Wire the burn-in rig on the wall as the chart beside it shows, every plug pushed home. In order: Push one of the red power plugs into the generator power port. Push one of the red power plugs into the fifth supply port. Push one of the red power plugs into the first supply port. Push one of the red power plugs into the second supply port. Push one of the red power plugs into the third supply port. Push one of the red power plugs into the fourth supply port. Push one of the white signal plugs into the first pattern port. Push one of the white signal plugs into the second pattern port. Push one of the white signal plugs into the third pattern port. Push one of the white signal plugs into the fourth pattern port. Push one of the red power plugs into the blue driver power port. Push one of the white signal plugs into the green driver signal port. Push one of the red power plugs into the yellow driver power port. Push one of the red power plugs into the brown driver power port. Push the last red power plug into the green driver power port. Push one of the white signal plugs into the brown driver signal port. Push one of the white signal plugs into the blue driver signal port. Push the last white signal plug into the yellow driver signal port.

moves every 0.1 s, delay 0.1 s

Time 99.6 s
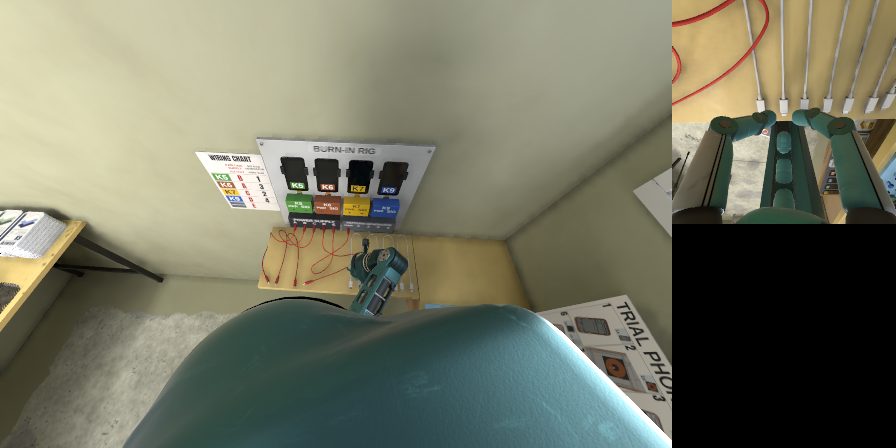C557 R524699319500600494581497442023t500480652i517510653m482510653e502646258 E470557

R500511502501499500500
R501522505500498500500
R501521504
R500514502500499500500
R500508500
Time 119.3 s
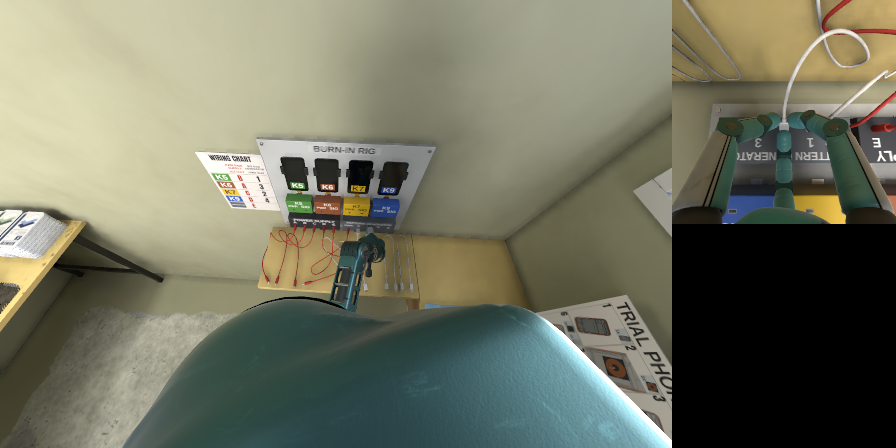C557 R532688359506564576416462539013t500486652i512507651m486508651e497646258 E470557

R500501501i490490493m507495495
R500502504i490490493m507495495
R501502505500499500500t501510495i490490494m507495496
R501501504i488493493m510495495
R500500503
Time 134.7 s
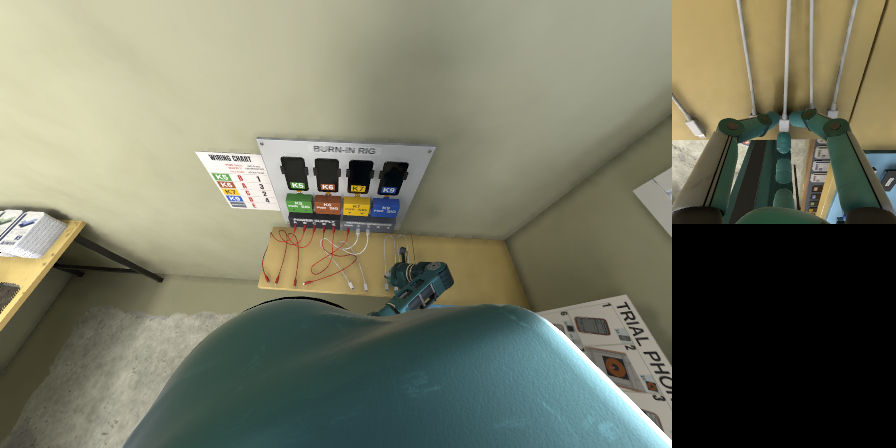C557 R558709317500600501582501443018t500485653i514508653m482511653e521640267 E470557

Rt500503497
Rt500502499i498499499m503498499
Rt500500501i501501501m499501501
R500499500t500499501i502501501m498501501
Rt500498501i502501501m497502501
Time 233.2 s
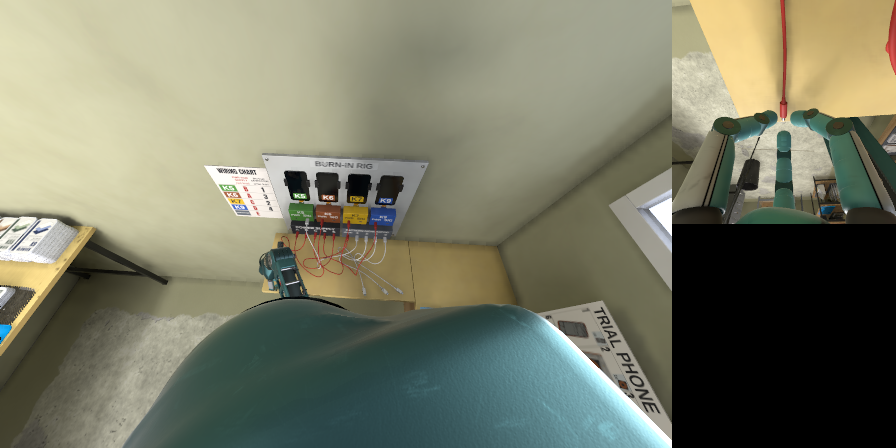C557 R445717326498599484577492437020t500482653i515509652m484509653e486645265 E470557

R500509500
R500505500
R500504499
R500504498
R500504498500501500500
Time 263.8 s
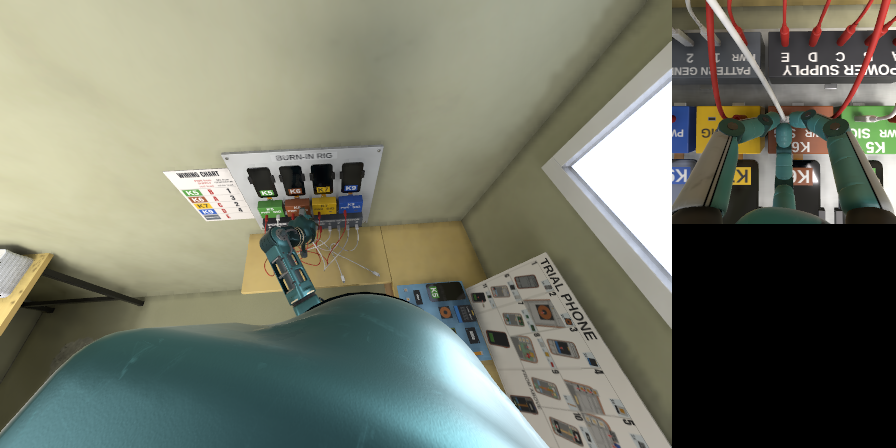C557 R472673374496550586412457521004t500485653i514508652m500500643e492643271 E522557

R501499495t500498499i501501499m497502500
R501497488
R501490480i501501500
R503483476500501501500t500498500m496502503
R508485479500507507500m492505507
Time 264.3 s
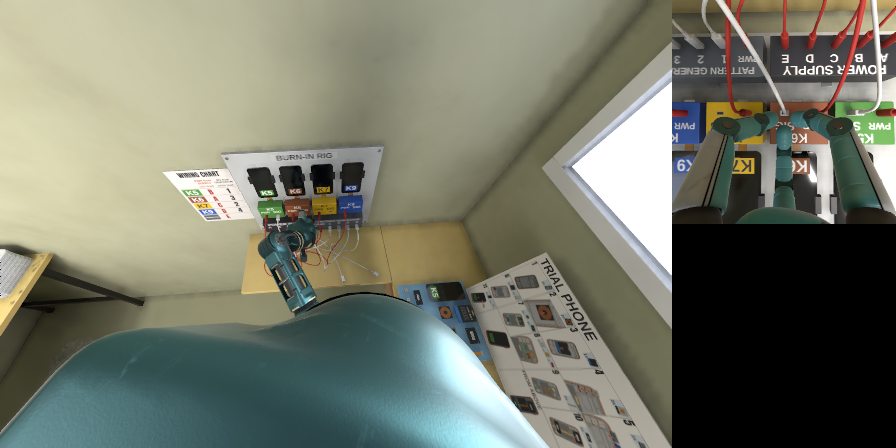C557 R473670367496550586412457521009t500483652i515509651m497502643e493644266 E522557

R513491483499513514500t500498501i501501501m490506507
R521497484499520520500m491505506
R527501484500525524500m494504504
R532506485500528524500m496502502
R535510486498529523500
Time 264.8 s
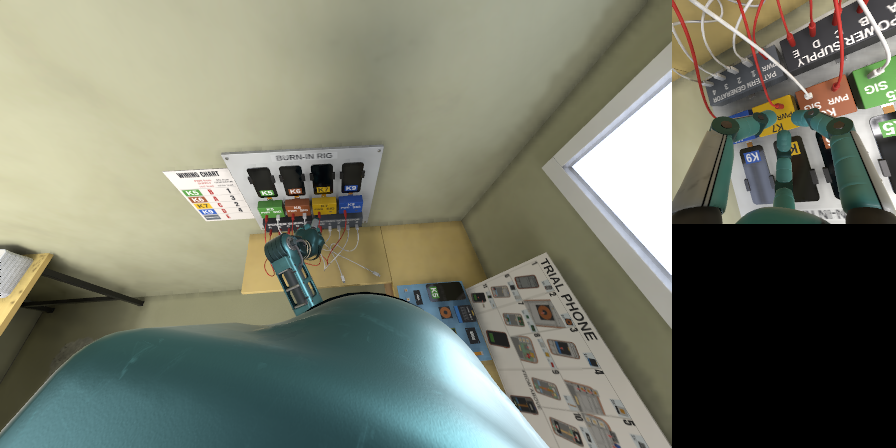C557 R483667357508551586443432546020t500481653i516510652m485509652e498646261 E522557

R538515487496529523500
R540520490496529522500m499501500
R541522494495529522500
R541522495494529523500
R540520495495529523500
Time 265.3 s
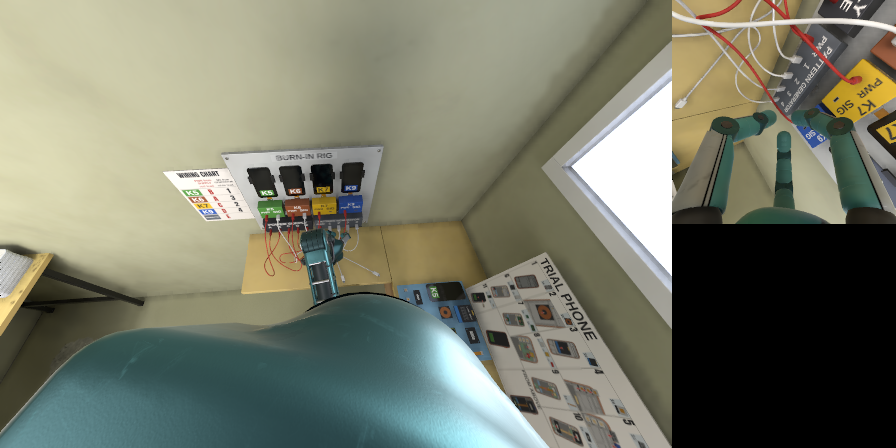C557 R506678351528565571509425565022t500481653i517510652m483510652e502646259 E522557

R538518494496529523500
R536518493495529522500
R534519492494529522500
R531520491493529521500
R529523490490529521500
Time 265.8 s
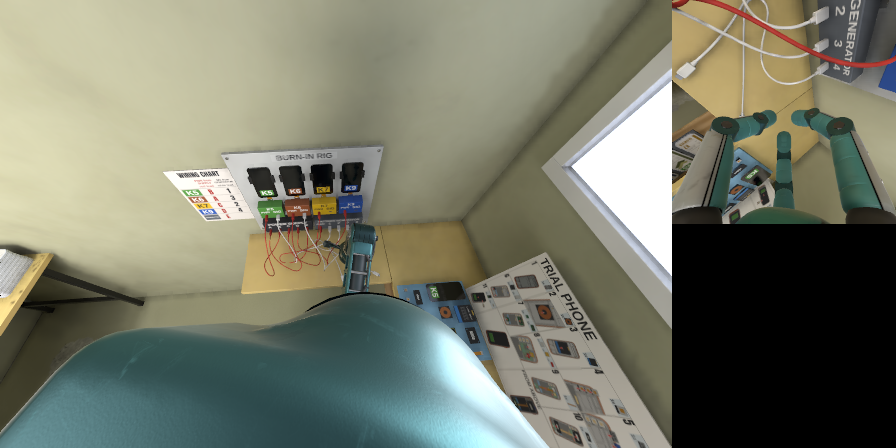C557 R526689346529584546571449548022t500481653i517510652m483510652e508646264 E522557

R529529489486525520500
R530534488482520518500
R525533490481507512500
R519530492482495508500
R512524493485489506500
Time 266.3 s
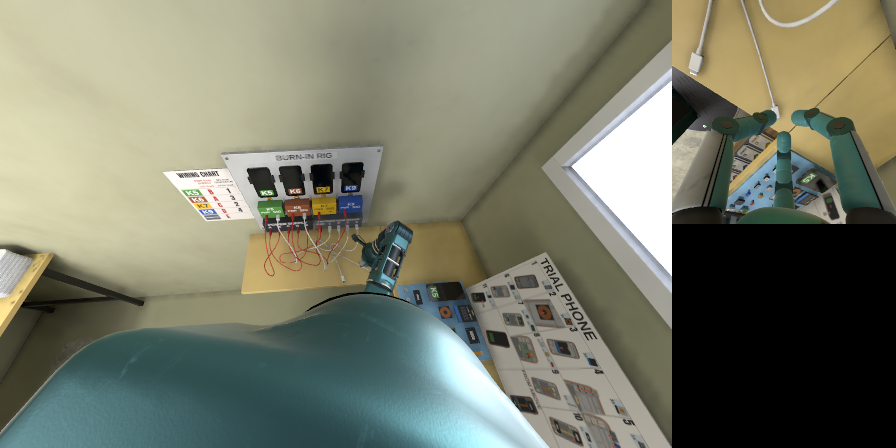C557 R540706339511599511594486531022t500481653i517510652m483510652e519640277 E522557

R506516493488486504500
R503508494492488503500
R501503496497494501500
hold
R499500499
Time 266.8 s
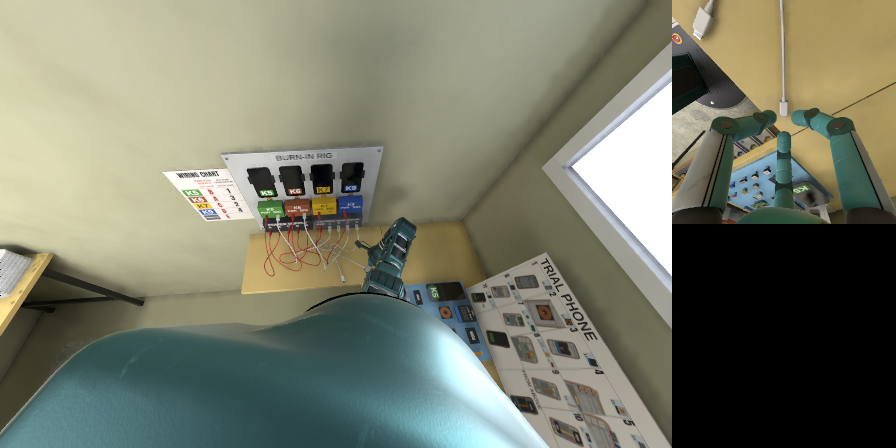C557 R543712336504600497588497548022t500481653i517510652m483510652e527632291 E522557

hold
R499506501
R500518502
R500522502
R500517501
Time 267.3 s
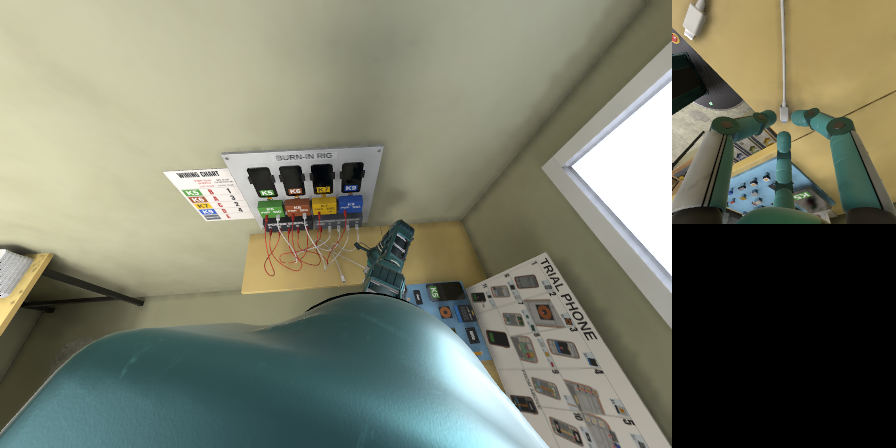C557 R542717336505600497588497548022t500481653i517510652m483510652e528630293 E522557

R500511500
R500506499
R501504499
R502504499
hold
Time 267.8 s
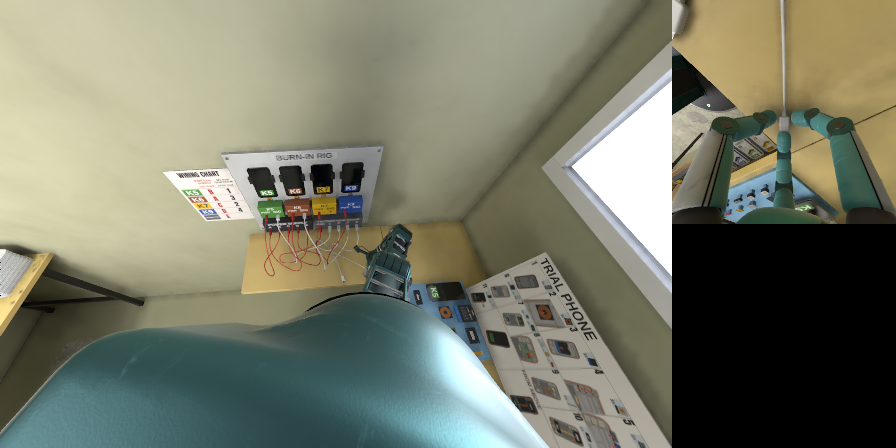C557 R543722336505600497588497548022t500481653i517510652m483510652e531625299 E522557

hold
R500501500
hold
hold
Rt500505500i496498500m499501501
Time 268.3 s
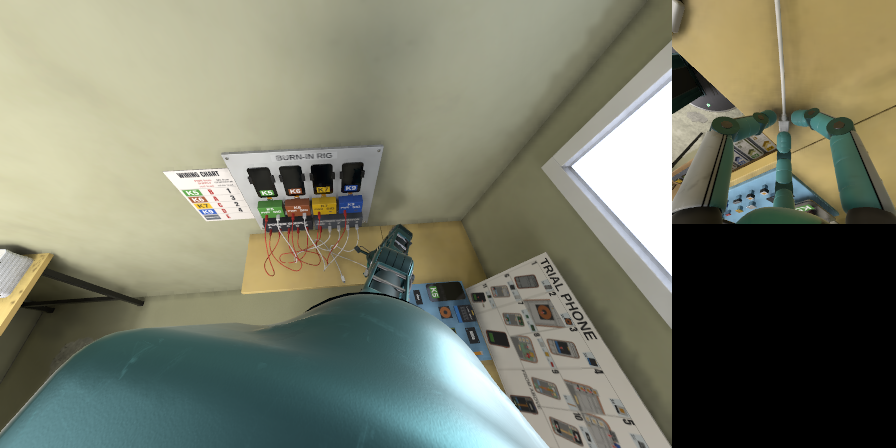C557 R543723336505600497588497548022t500481653i517510652m483510652e532623301 E522557

hold
R500501500500500501500t500505500i496497500
Rt500501500i495497500
Rt500503498i496498498m504498499
Rt500505497i495497496m506497497
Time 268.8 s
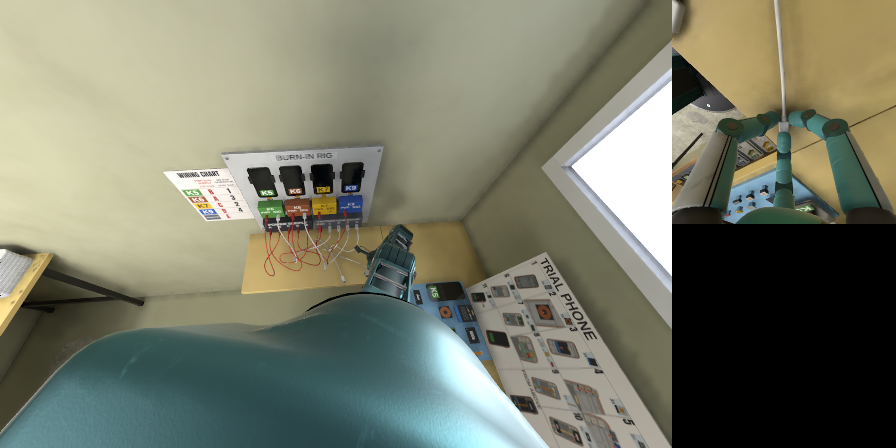C557 R543723336504600497588498548017t500484653i513508653m483510652e533621302 E522557

R499500499t500507497i493496496m508495497
R499497500t500508497i492495495m509495496
R499493500t500508496i490495495
R500487500t500509496i489494494m507496496
R500483500501500499500t500509495i488493493m508495495
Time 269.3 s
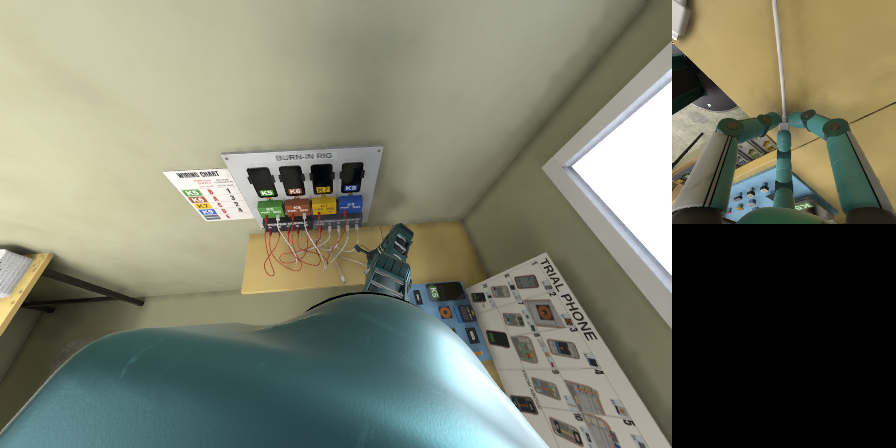C557 R543720336504600497588498548013t500486652i513507652m486508651e531626298 E522557

R499481503505502497500t500510495i487492493m509494495
R498480507509504495500t500511494i486492492m510494494
R498478509512503492500m511493494
R496474512517496489500t500512494i485491491m512493493
R493470514521488486500t500513494i484490490m513492493
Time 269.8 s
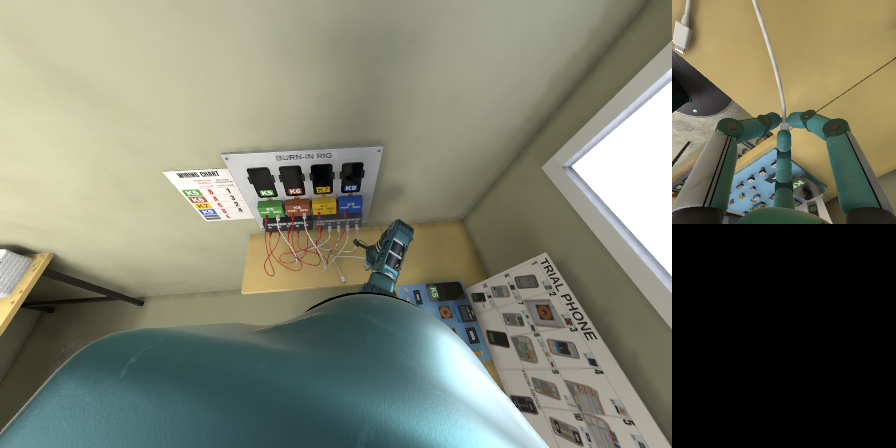C557 R543709340514598512588482544013t500486652i512507652m486508651e523637284 E522557

R493471516520481484500t500514493i483489489m514492492
R493475517517475482500
R492480517513471480500t500513493i484490490m513493492
R491483515508470480500t500509495i488492493m509495495
R491486513504469480500i488492493
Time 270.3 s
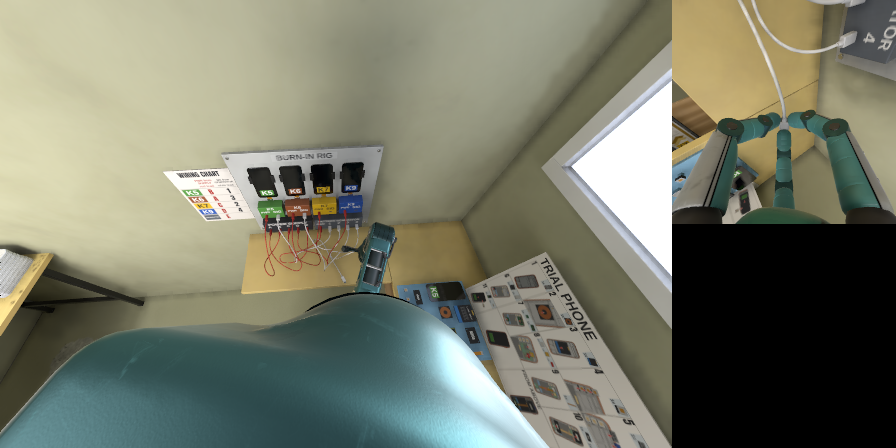C557 R539695350529581551551442564012t500486652i512507651m487508651e513644270 E522557

R491487511501469479500i488492493
R489487509500469479500t500511495i487491492
R489486510499469480500t500510496i488492493
R489486511500469480500i489492493
R488485513501468481500i489492493
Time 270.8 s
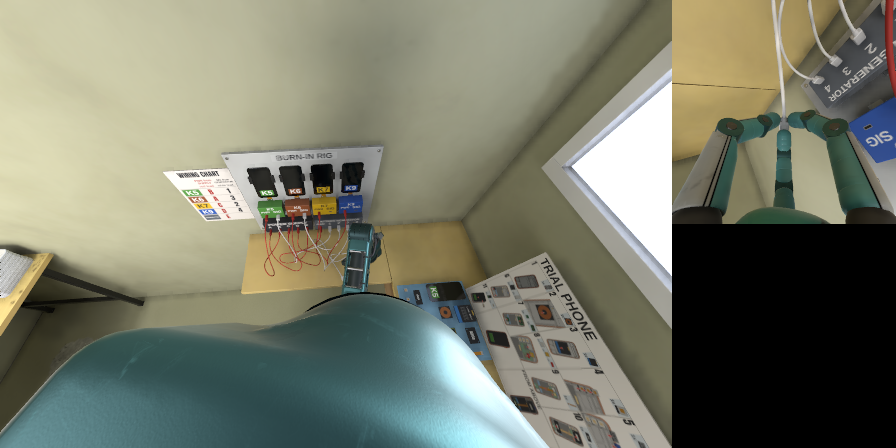C557 R534686356522570568483434574013t500486652i512507652m487508651e508645266 E522557

R487485515501468482500i489491493
R487484518502468482500i489491493
R487486520502470482500i489491493
R487488521501473483500i489491493
R488490521501478485500i489491493
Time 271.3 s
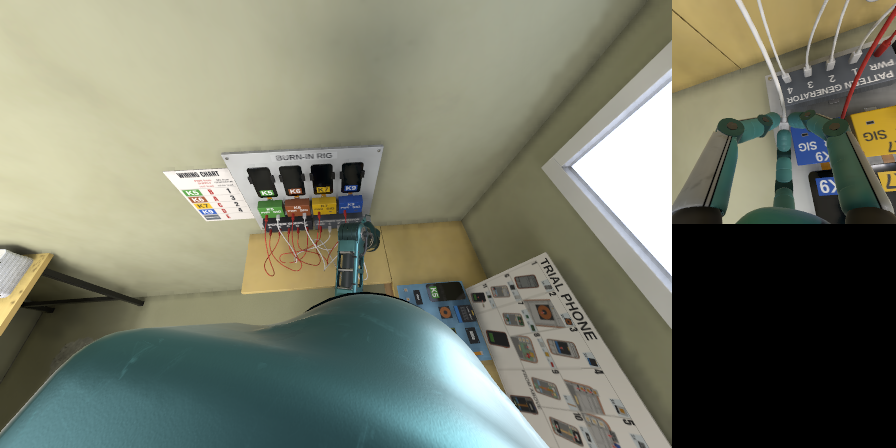C557 R526678366502565576426450544013t500486652i512507652m487508651e507645265 E522557

R490492520501484488500i489491493
R494495513501491493500i489491493
R497498505i489491493
Ri489491493
R500500499500500500500i489491493
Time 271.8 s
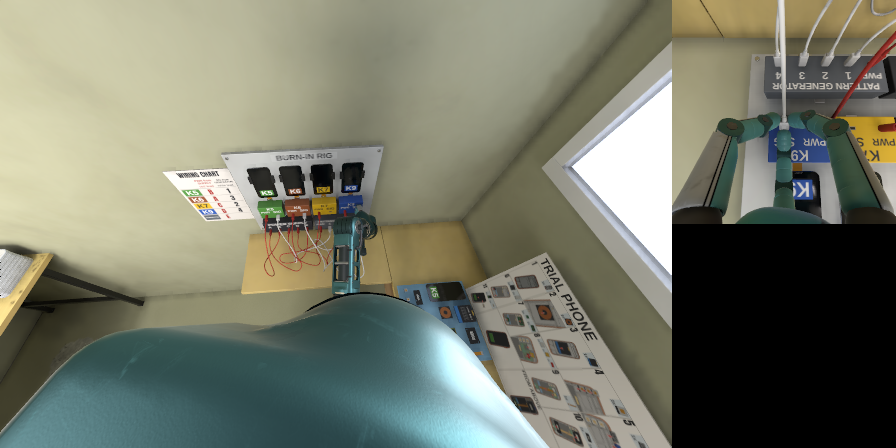C557 R522675373495564576412462527013t500486652i512507652m487508651e506644269 E522557

Ri489490493
Ri489490493
R500501502i489490493
R500502504i489490493
R500501505i489490493
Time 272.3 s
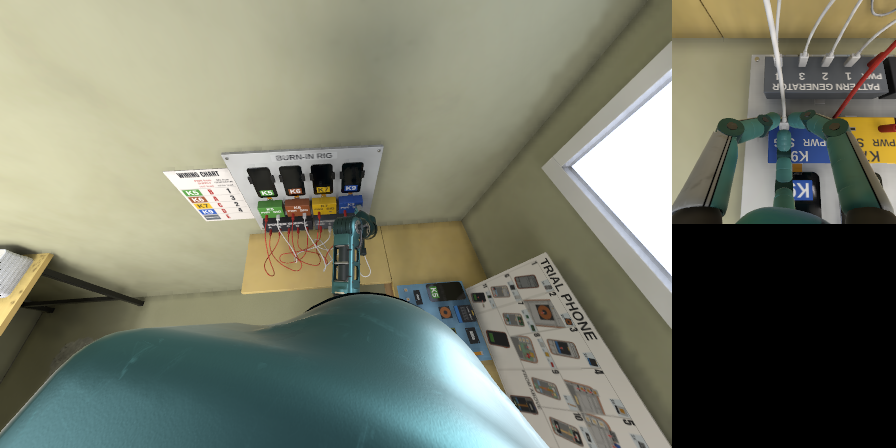C557 R522676374495564576411462527013t500486652i512507652m487508651e506644269 E522557

R501500505t501510495i489490493
R500500503t501510495i490490493
R499500502t501510495i490490493m508495495
R499499502t501510495i489490493m508495495
Rt501510495i489490493
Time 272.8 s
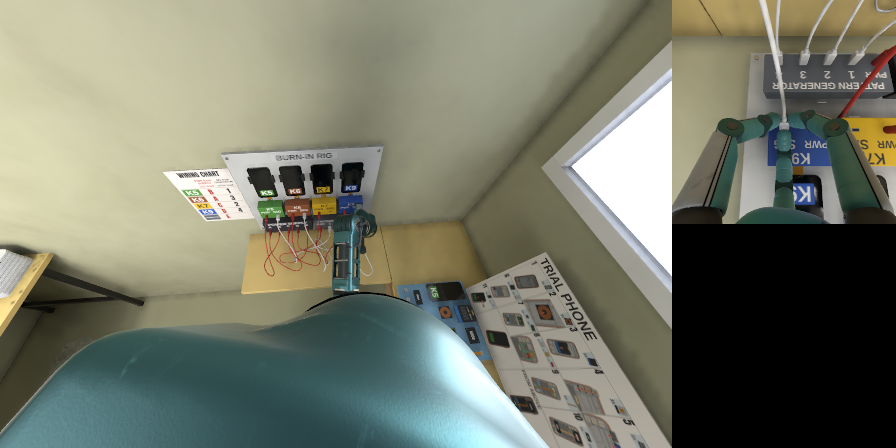C557 R522676375495565576411462527012t500486652i512507652m487508651e506644271 E522557

R500499502t501512494i488489492m510494494
Rt501513494i486487491m512493493
Rt501514492i484486489m514492491
Rt501514492i484486489
Rt501514492i485486489
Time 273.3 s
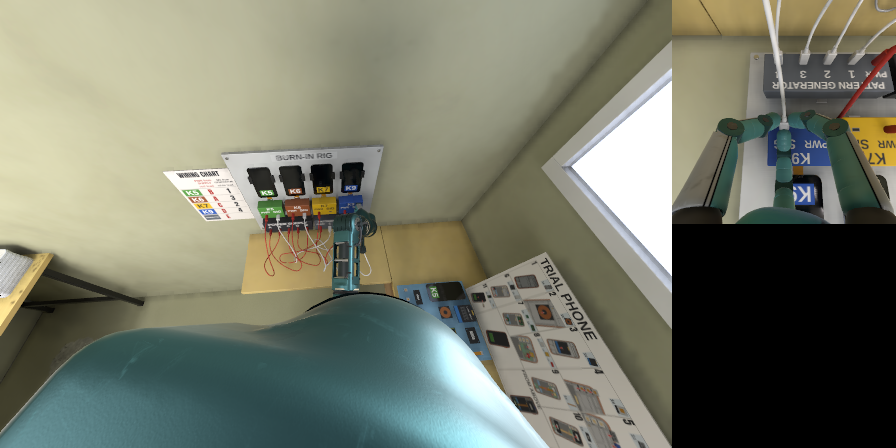C557 R522676376495565576411462527012t500487652i512507651m487508651e506644272 E522557

Rt501511494i488488492m510494494
R500498501t501510495i490489493m508495495
R500496501502501500500t501509496i491490494m506496497
R500495500505501500500t501508497i492491495m505497498
R500495500509500501500t501507497i493491495m503498498
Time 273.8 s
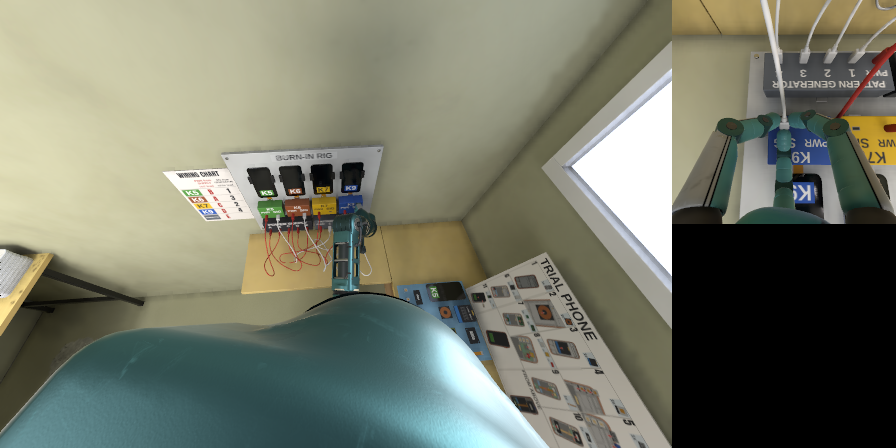C557 R522675375496563577412462527010t500486652i513507651m490506650e506644271 E522557

R500497500513500501500i493493496m501499499
R500499499512500501500t500506497i495494497m499500500
Rt500505498i496495498m498501501
R500500501502500500500t500502499i498497499m495503502
Rt500504498i496496498m496502501
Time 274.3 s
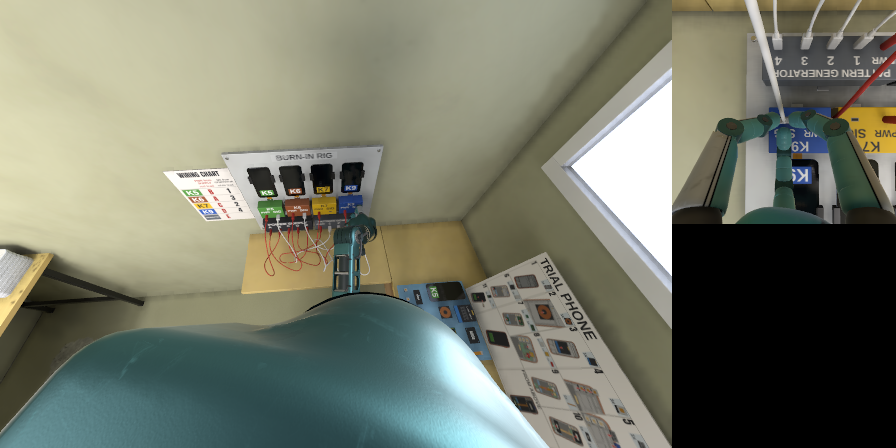C557 R522674375495550586412457520010t500486652i513508652m490506649e506646264 E522557

Ri495495497m499501501
Rt500507497i493494496m503498499
R499501502500501500500t501512494i486489491m510494494
R499501503500502500500t501519490i478485485m518489488
R499500503t501522487i474483480m519489485
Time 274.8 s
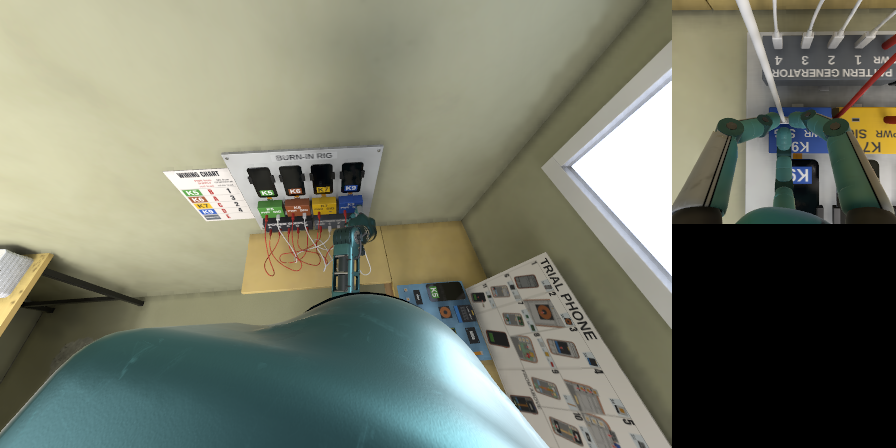C557 R522674376496550587412457521007t500486652i512507651m493504647e506646264 E522557

Ri474483480m513492490
R500500503t501522487i474483480m510494493
Ri474483481m509495494
R500501504t501522487i474483481
R499501506t501522487i475482481
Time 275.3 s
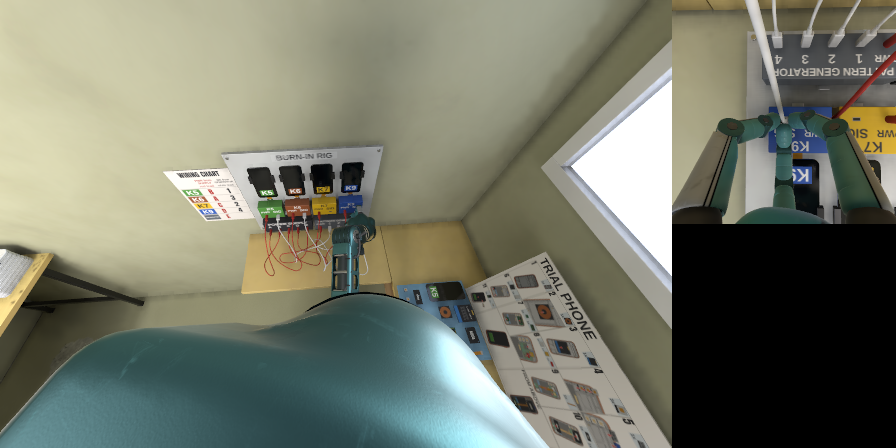C557 R522673376497550587412457521002t500487652i512507651m499500643e506646265 E522557

R499500508t501522487i475482481
R499500510t501522487i475482481
R499500512t501522487i475482481
R499500513t501522487i475482481
Rt501522487i475482481
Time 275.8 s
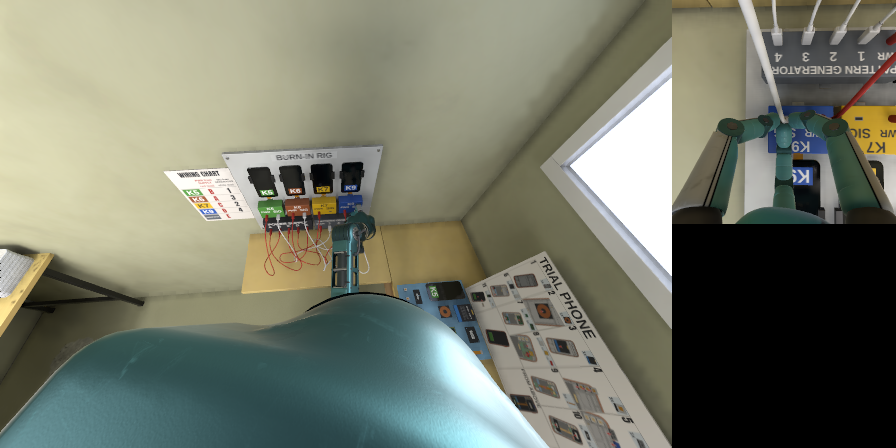C557 R522673378497550586412457522002t500487652i512507651m499500643e506645267 E522557

Rm510495493
R499501509
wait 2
R499500510
R499500511
hold
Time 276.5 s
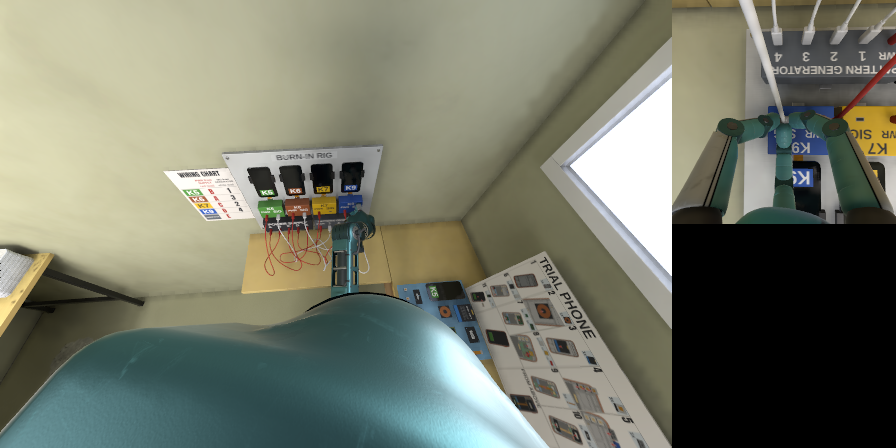C557 R522673379497551586412457522002t500487652i512507651m500500643e506645268 E522557

R499501511
hold
hold
R500500506
R500500501
R500500499500499500500
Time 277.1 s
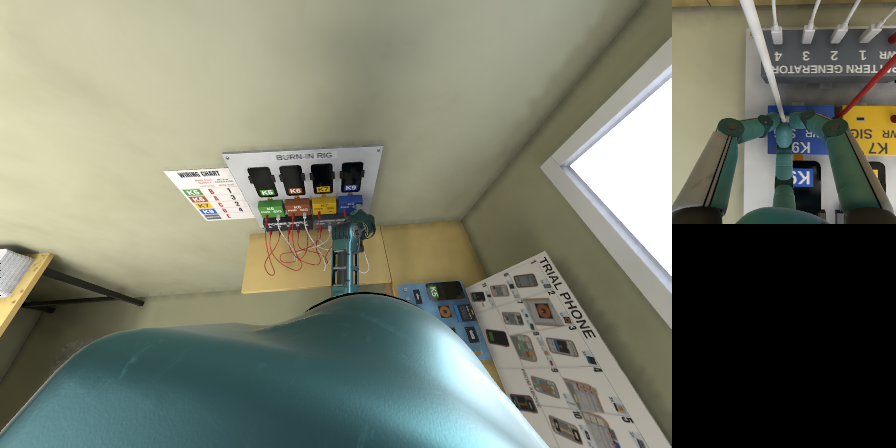C557 R522673379497550586412457522002t500487652i512507651m500500643e506645268 E522557

R500500498
hold
R500500498t500520489i476486483m507496495
Rt500515492i481489488m502499499
Rt500518490i478487485m505497497
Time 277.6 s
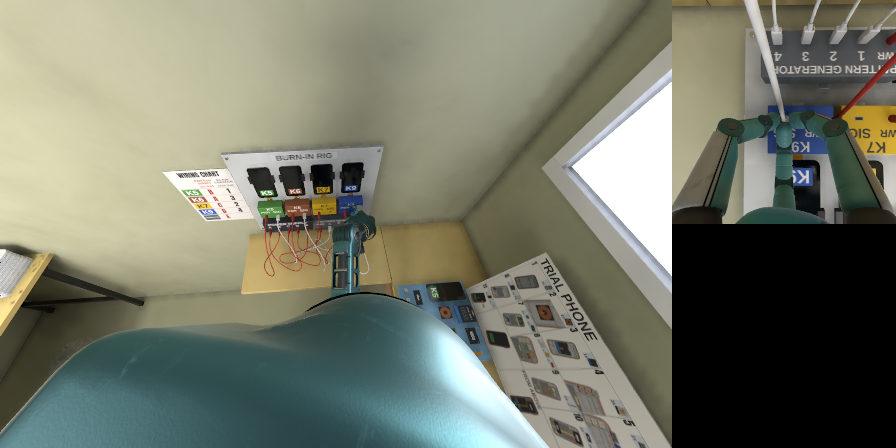C557 R522673377496550586412457521002t500487652i512507651m500500643e506645265 E522557

Rt500515493i482490489
R500500500t500505498i493496497m502499499
Rt500499500i501500500m499500500
R500499501
R500499500t500498499i501501499m498501500
R501499494t500498499i501501499m497502500
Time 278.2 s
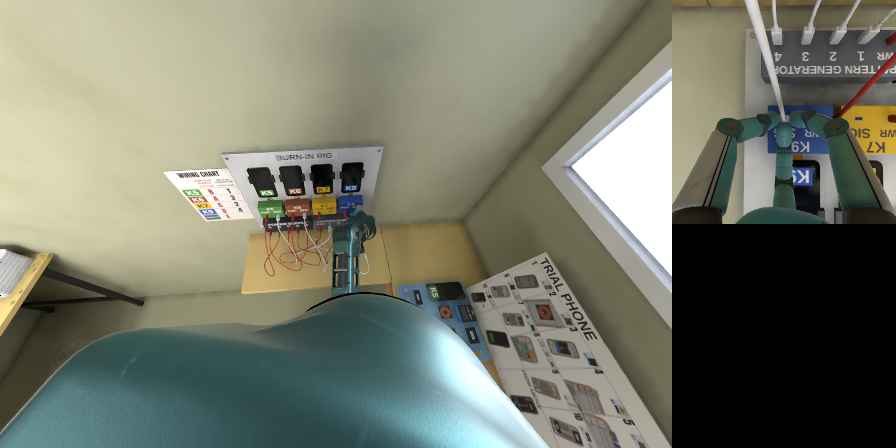C557 R522673377496550586412457521004t500485653i514508652m500500643e506645266 E522557

R501497488i501501499
R502490481
R502484476501501502500t500499500m497502503
R500486479502506507500t500498501i501501501m492505506
R499492484503512513500m490506507
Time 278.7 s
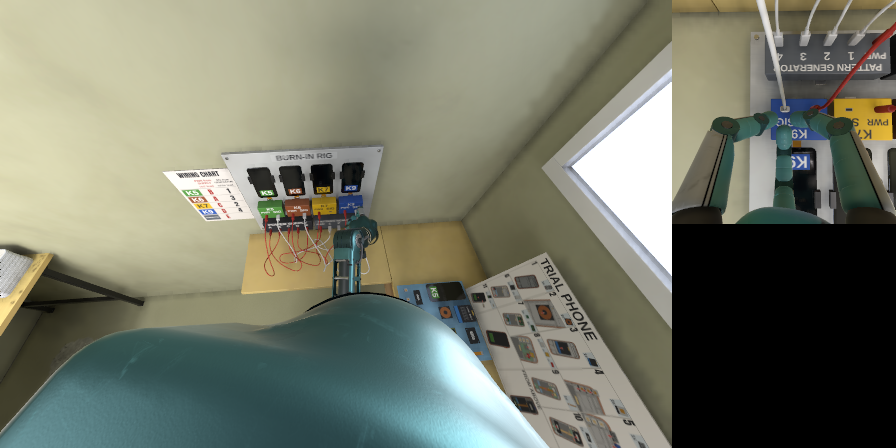C557 R522669369496550587413456521009t500483652i515509651m497502643e506646259 E522557

R497498484503518519500m490506506
R496502480503523524500i501501501m493504504
R495505479502525526500
R494507480501525525500m497502501
R494510483499526525500
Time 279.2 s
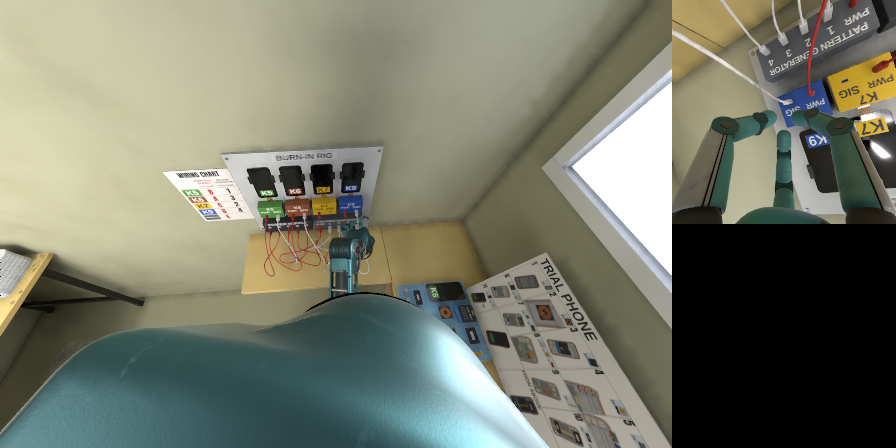C557 R521668359510546588447427544021t500481653i517510653m485509652e505647252 E522557

R494513485497526525500
R494514487496526525500
R493515488495526524500
R493516488494526523500
R493516488493526523500
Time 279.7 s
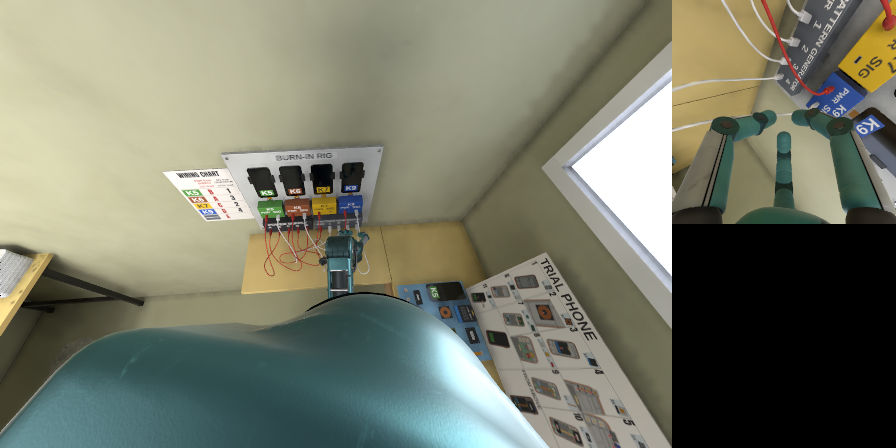C557 R518675350528559576511420558022t500481653i517510653m483510652e505647254 E522557

R493516488492526523500
R493516488491527522500
R493518488490527522500
R493519488490527521500
R494521487489528520500
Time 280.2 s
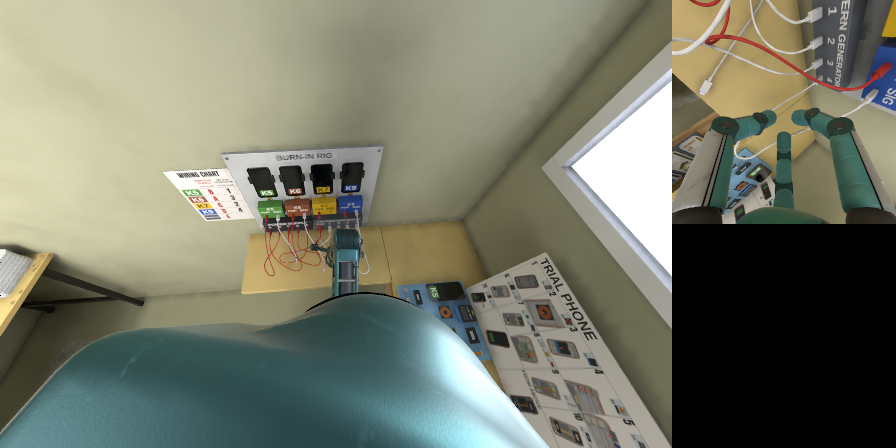C557 R514685343530582549569446547022t500481653i517510653m483510652e506646259 E522557

R494523488488528519500
R494526488488528518500
R495529489487529517500
R496531491487528514500
R496531492488525512500
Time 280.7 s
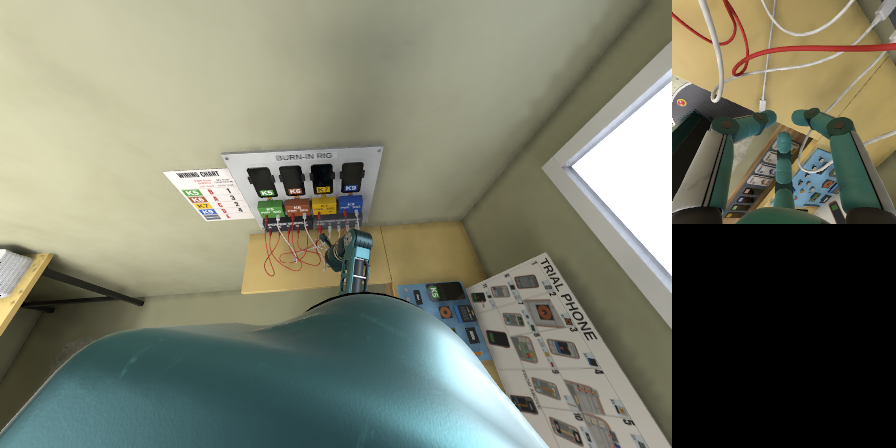C557 R510699335516598515598483507022t500481653i517510653m483510652e508646263 E522557

R497527494490520510500
R499521496492515507500
R500512498496508503500
hold
R500500500500500500500
